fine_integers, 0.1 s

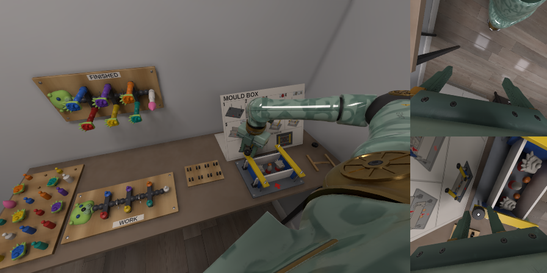R 361 -437 91, -1 1 -100, -97 -22 0, 37. L 252 436 130, 2 -2 -100, -99 13 -2, 110. Base. Head -36 44. Camera 131 -48 582, 58 -42 -70, -59 -81 0
36131,-43687,9085,-24559,19551,174,3662,25200,43598,13036,-20655,23659,-347,11000,0,0,0,-6250,7718

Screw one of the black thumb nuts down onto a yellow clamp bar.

36154,-43680,9048,-28751,12665,48,3662,25198,43597,13036,-20655,23659,-347,11000,9,4,0,-6250,7718
